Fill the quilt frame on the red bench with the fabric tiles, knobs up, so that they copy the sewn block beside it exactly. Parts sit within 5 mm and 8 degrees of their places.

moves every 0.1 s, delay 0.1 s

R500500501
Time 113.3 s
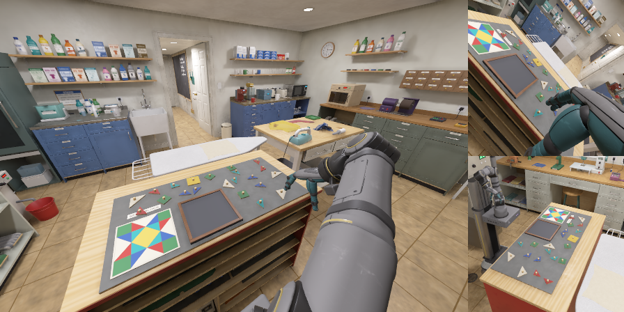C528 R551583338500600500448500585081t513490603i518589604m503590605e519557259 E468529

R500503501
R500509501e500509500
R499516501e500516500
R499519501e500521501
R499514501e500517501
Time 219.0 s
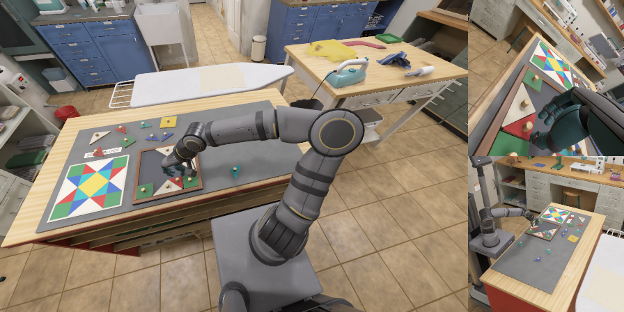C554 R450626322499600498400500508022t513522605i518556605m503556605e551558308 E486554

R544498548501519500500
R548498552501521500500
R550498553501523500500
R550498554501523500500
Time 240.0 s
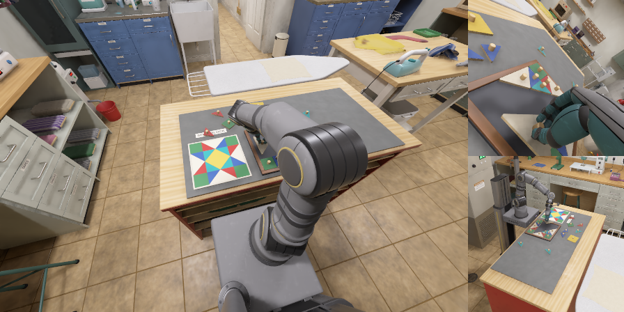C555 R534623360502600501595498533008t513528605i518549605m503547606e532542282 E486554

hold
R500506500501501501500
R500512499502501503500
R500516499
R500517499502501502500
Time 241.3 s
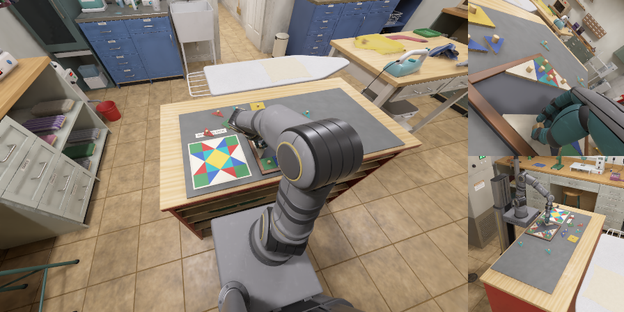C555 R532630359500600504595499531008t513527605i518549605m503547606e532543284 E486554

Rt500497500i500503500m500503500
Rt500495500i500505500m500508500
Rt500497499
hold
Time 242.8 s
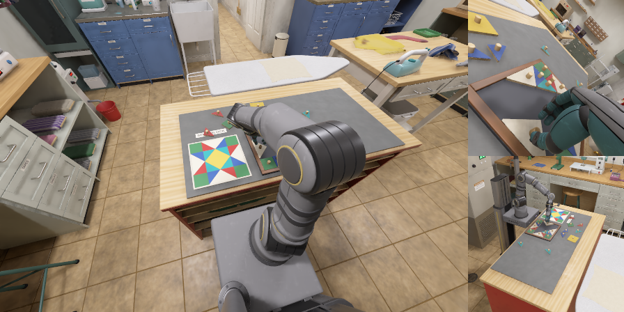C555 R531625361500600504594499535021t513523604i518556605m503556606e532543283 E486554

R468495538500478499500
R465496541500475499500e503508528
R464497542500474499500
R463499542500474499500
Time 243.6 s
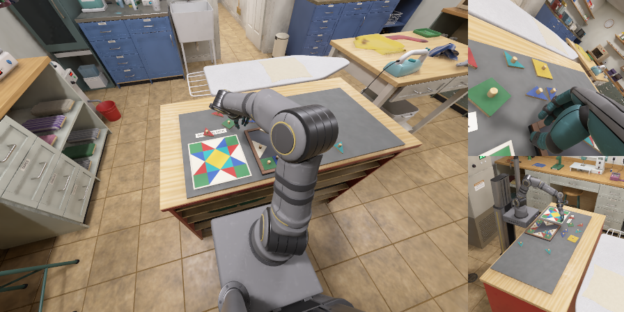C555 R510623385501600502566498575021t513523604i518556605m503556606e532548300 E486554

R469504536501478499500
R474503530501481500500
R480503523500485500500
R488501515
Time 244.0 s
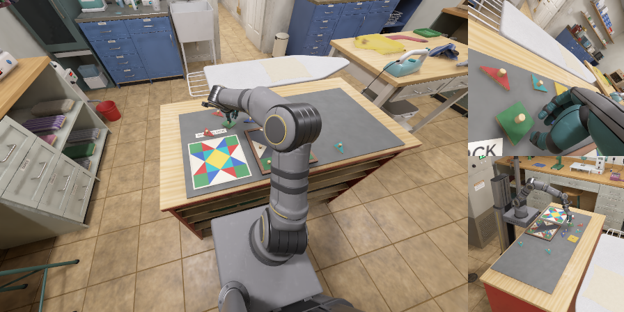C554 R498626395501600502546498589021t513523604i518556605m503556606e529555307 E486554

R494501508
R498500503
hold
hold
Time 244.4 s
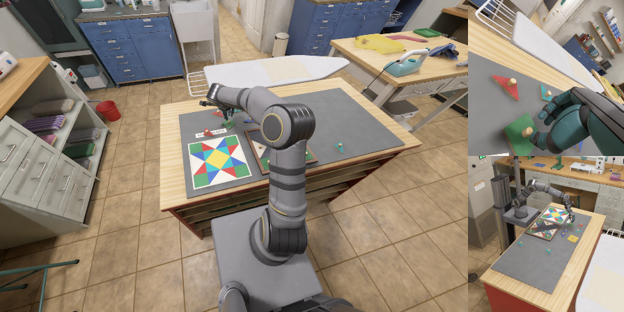C554 R495627398501600502539498592021t513523604i518556605m503556606e529557310 E486554

R500506500
R500512500
R500518500
R501519500t500501500i500498500m500498499
R501516500i499500500
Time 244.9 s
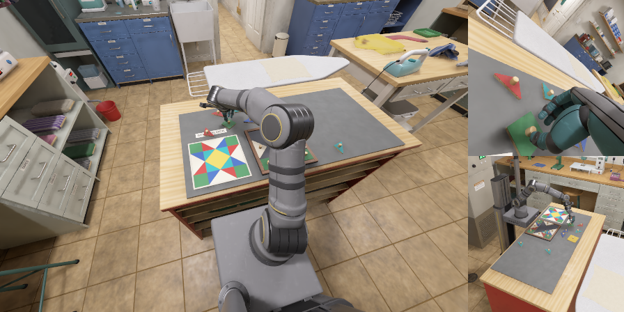C554 R495630398501600502539498592021t513523604i518556605m503556606e528558311 E486554

R501511500
R500506500t500499500m501500500
Rt500500501i500499500m500500501
Rm500500501
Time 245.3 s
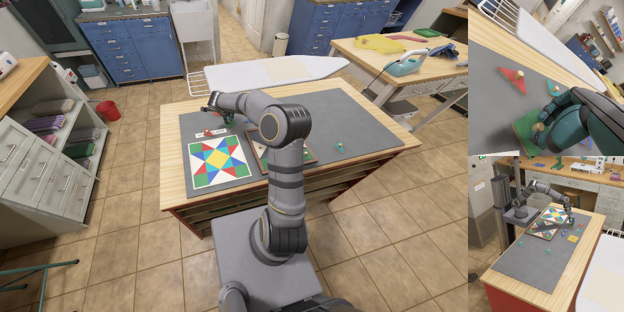C554 R495634398501600502539498592019t513523604i517555605m504555605e528559312 E486554

Rm500498500
Rt500505500i500496500m500494499
Rt500506500
Rt500506500i500496500m500495500
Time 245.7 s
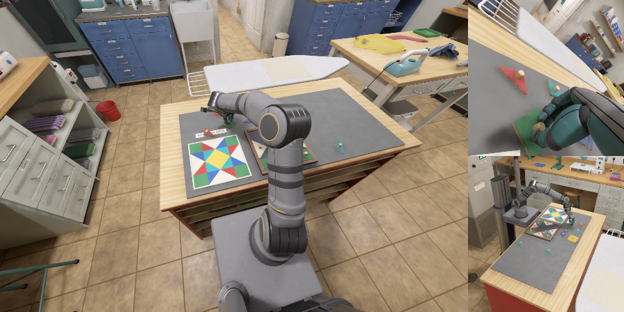C554 R495634398501600502539498592014t513525605i517553605m504551605e528559312 E486554

Rt500505500i500496500m500496500
Rt500502500i500496500m500495500
Rt500500499m500501499
Rt500504499i500500499m500500499
R501498500
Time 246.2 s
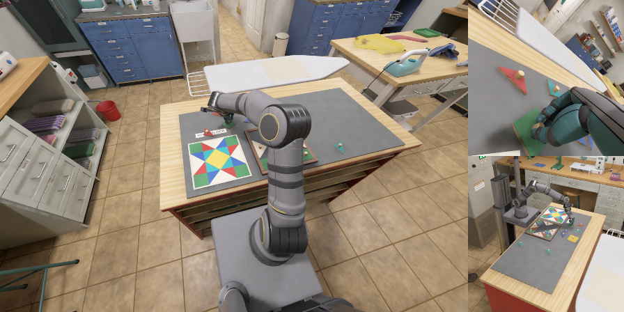C554 R495634398501600502539498592008t513528605i517549606m504548606e528559312 E486554

R501491500m500499500e504499499
R501481500500499500500i500499500
R503474499500497500500
R506472497500495500500
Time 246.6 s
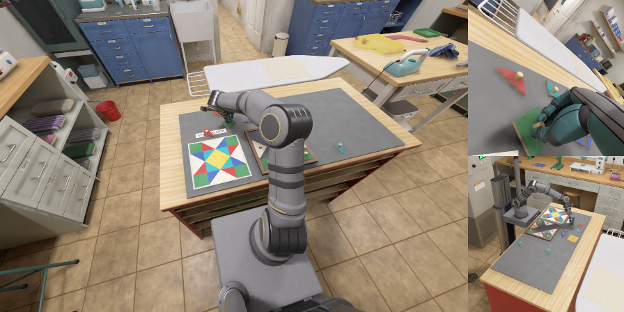C554 R495632398501600502539498592008t513529605i517550605m503549605e529559311 E486554

R511478493500491500500
R516485489500487500500
R522492486500482500500
R526495483500478500500
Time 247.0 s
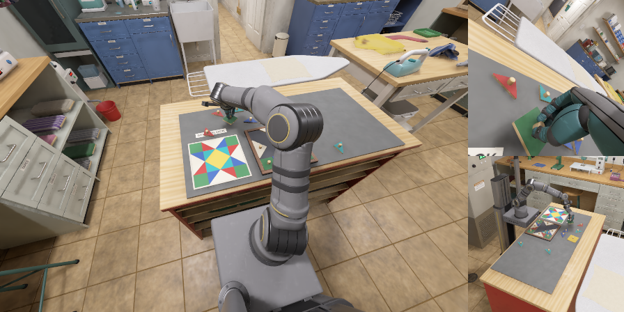C554 R498625397501600502531497595008t513529605i517550605m503549605e532555306 E486554

R528497482500476500500
R529498481500475500500
R529500481500476500500
R529500482500476500500
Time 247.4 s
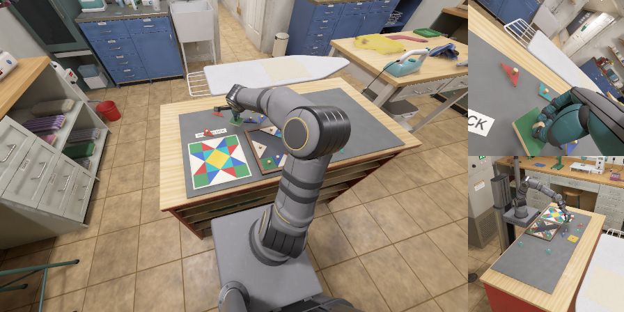C554 R505623391500600502507498600008t513529605i517550605m503549605e537550297 E486554

R529501482500476500500e528497480
R529502482500475500500e535501483
R530502482500475500500
R530501482500475500500
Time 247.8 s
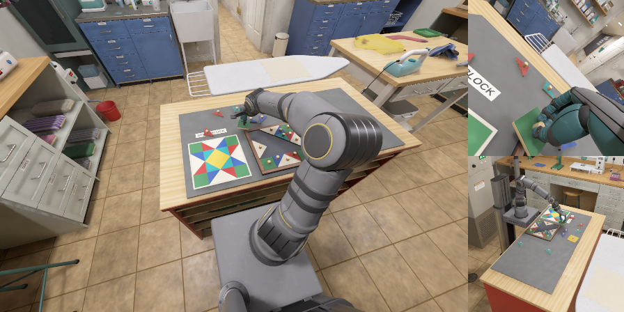C555 R516622387499600502481498598008t513529605i517550605m503549605e547546292 E486554

R529500483500476500500
R526499485500478500500
R522500487500482500500
R517500490500486500500
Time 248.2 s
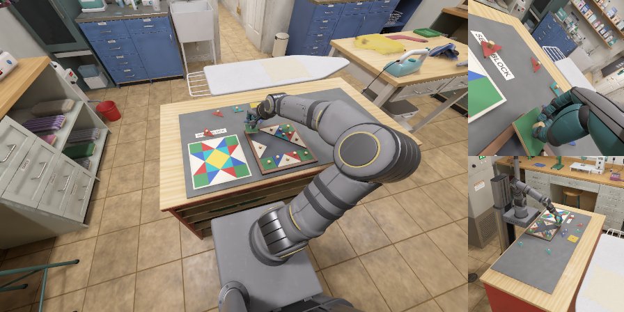C555 R524623381499600502456498590008t513529605i517550605m503549605e561550288 E486554

hold
hold
hold
R501500500
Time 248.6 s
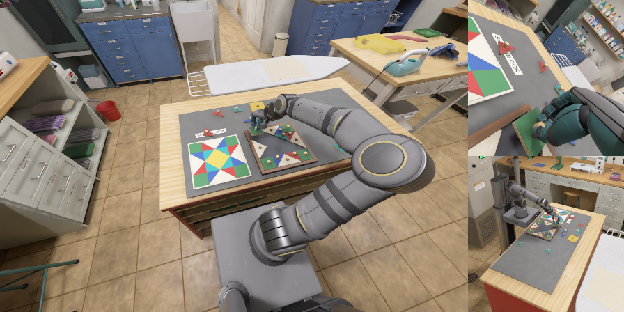C555 R528623379498600502446497584008t513529605i517550605m503549605e569554286 E486554

hold
hold
R501507500501499500500
R501514500
R501516500
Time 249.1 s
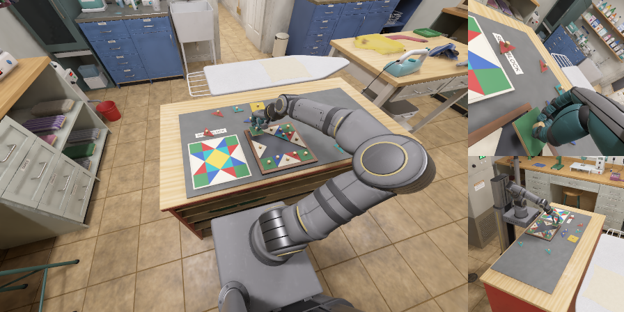C555 R529624379499600502445497584008t513529605i517550605m503549605e569554286 E486554

R500514500500499500500
R500510500
R500507500
R500506501
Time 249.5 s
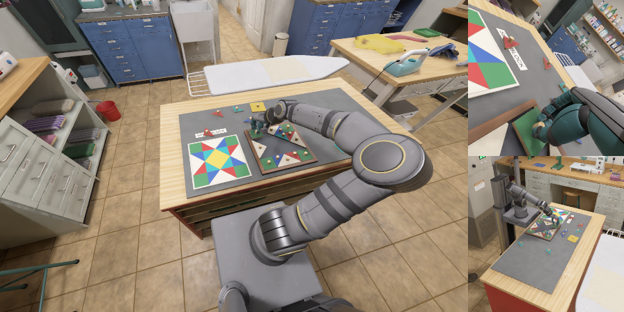C555 R529628379498600503444497583008t513529605i517550605m503549605e570555288 E486554

R500505501
hold
R500502500
hold
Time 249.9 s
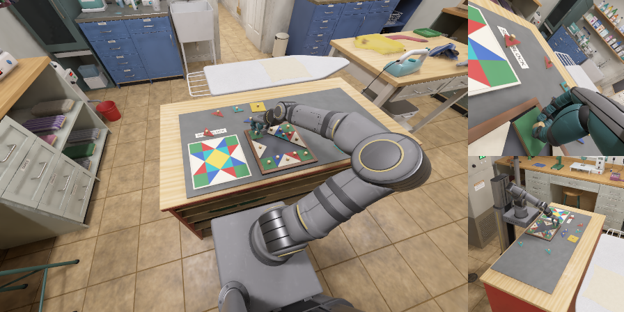C555 R529630379499600503444497583008t513529605i517550605m503549605e571556288 E486554

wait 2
R498501501
R496502502t500502500
Rt500501500i500499500m500499500
Rt500499500i500501500m500501500
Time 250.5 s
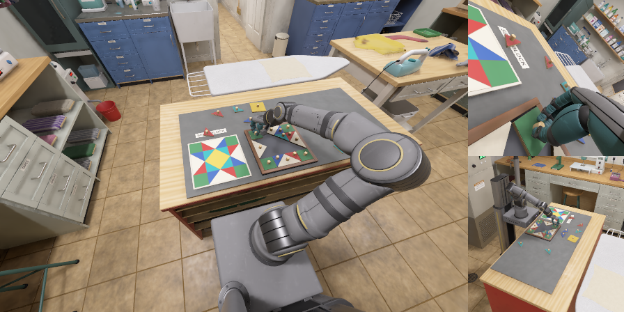C555 R528630379499600503444497583008t513529605i517550605m503549605e570555289 E486554

Ri500502500m500502500
Rt500498500i500503500m500503500
Rt500498500i500503500m500503500
Rt500494499i500506500m500506500
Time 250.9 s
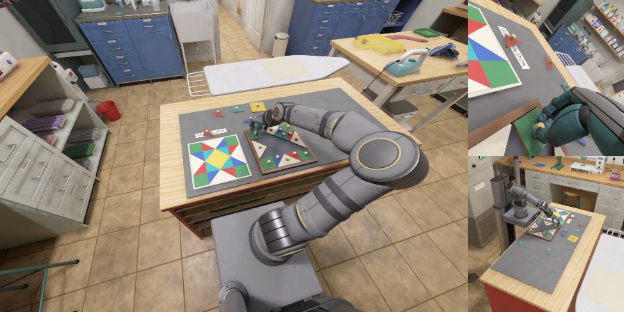C555 R528630379499600503444497583011t513527605i517552605m503551605e570555289 E486554

Ri500504500
Ri500502500m500503500
Rt500499500
hold
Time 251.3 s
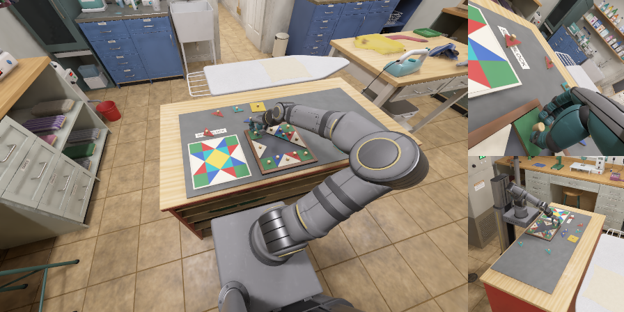C555 R528630379499600503444497583022t513522604i518557605m503556605e570555289 E486554

hold
R500494501
R499488501
R495483505
R488483510
R478487519500499500500
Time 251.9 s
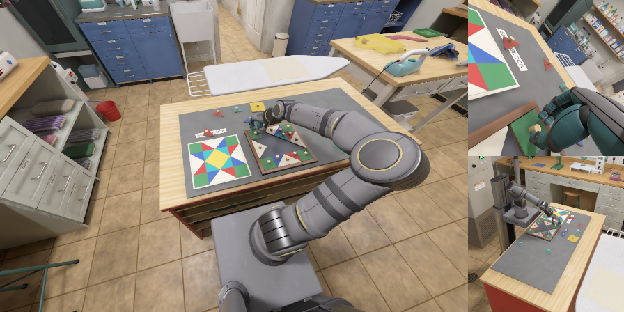C555 R527628379499600503444497583021t513522605i518556605m503556605e570555289 E486554

R469490528
R458493537500498500500
R451494544500498500500
R446496547500498500500
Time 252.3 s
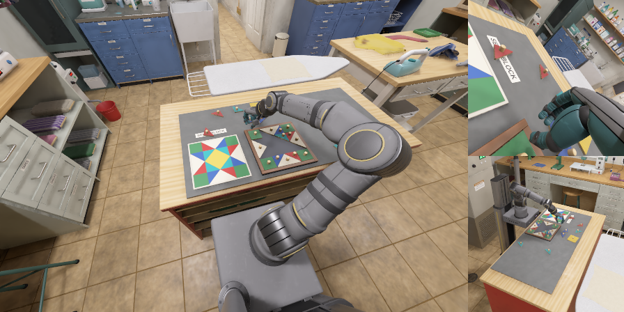C555 R519624387499600502444497582021t513522605i517556605m503556605e565555296 E486554

R444498549500498500500
R444500550501498500500
R444502550501498500500e463534552
R447504547501498500500e460538547
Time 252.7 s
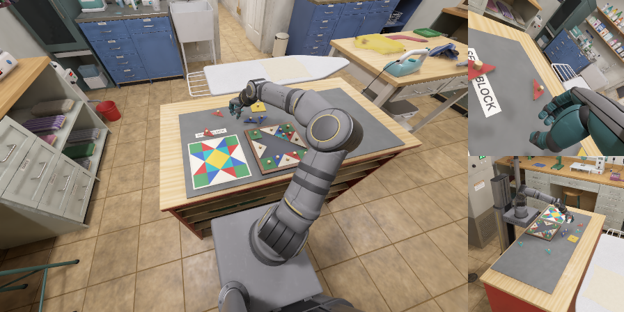C554 R501625400499600502442498581021t513522605i517556605m503556605e553562310 E486554

R451506543
R460506535501499500500
R469505527501499500500
R482503517
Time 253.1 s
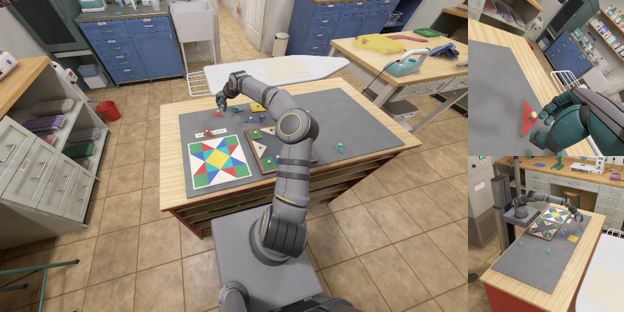C554 R485626413499600502440498580021t513522605i517556605m503556605e541574324 E486554

hold
hold
R500500501
hold
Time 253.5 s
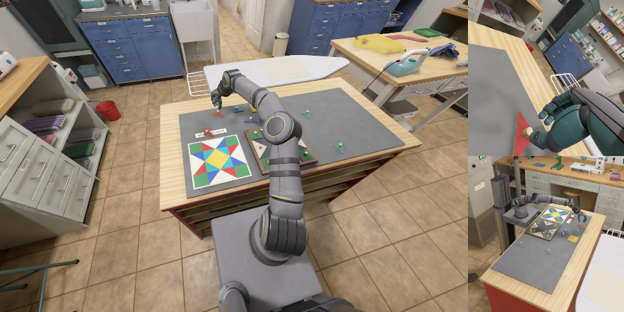C554 R481627418499600502440497580021t513522605i517556605m503556605e535579327 E486554

hold
R500506500
R500513500
R500518500
R500519500t500502500i500498500m500498500
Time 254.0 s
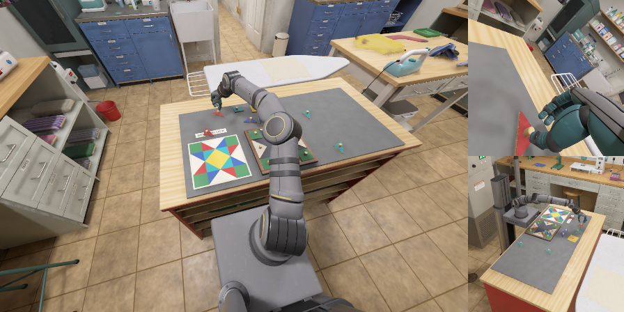C554 R481629418499600503440497580021t513522605i517556605m503556605e535579328 E486554

R500515500t500503500m500499500
R501511500t500502500m500498500
Rm500499500
hold
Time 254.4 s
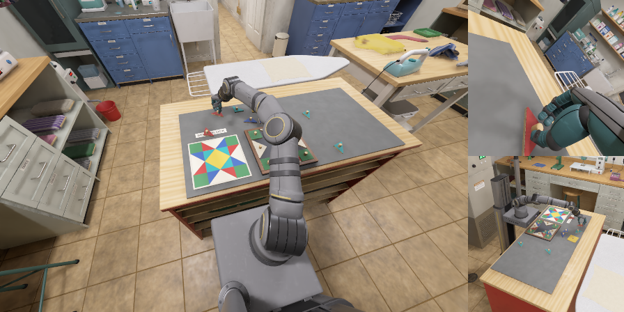C554 R481634418499600503440497580017t513525605i517555605m503554605e536580328 E486554

hold
Rt500503500i500497500m500497500
Rt500505500i500495500m500495500
Rt500505500i500495500m500494500
Rt500505500i500495500m500494500
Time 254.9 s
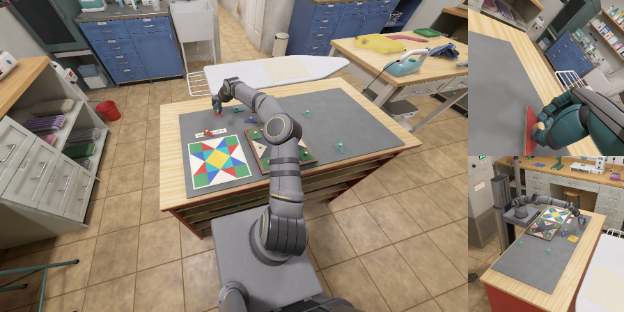C554 R481634418499600503440497580013t513527605i517552605m503552606e536581328 E486554

Ri500496500m500494500
Rt500502499i500498499m500499499
R500498500t500503499
R500491500
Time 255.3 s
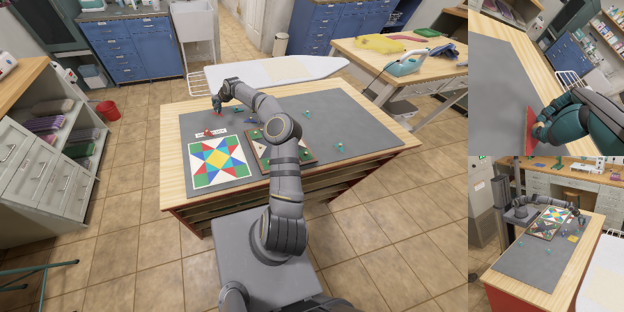C554 R481634418499600503440497580007t513528605i518549606m503547606e536581328 E486554

R500481499
R503474496500502500500
R506472492499505500500
R512477486499510500500
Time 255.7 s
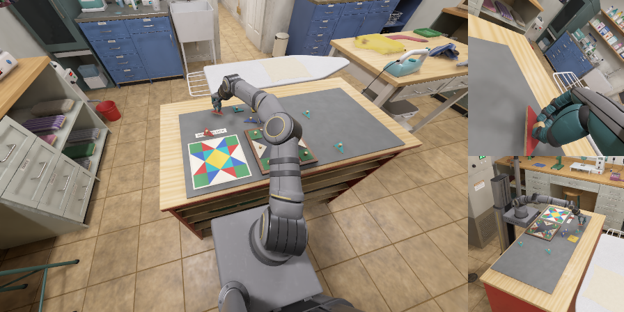C554 R481630417499600503440497580008t513529605i518550605m503548605e535579327 E486554

R517484481500514500500
R523491474500519500500
R527495469500523500500
R530497466499525500500
